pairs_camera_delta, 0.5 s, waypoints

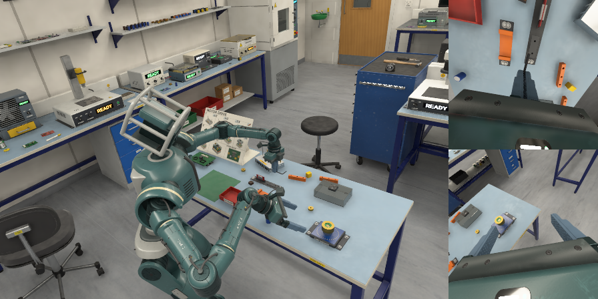R 265 246 1148, 88 38 28, 7 49 -87, 110. L 271 108 1691, 11 86 49, 71 -41 57, 3. Base. Camera 1883, -12 -86 -50

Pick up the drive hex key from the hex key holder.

R: position x=+0 y=+0 z=+0 | L: position x=+0 y=+0 z=+0 rotation rx=+0.0 ry=+0.0 rz=+0.1 grip=-3 | base forward=+0 left=+0 turn_left=+13.2
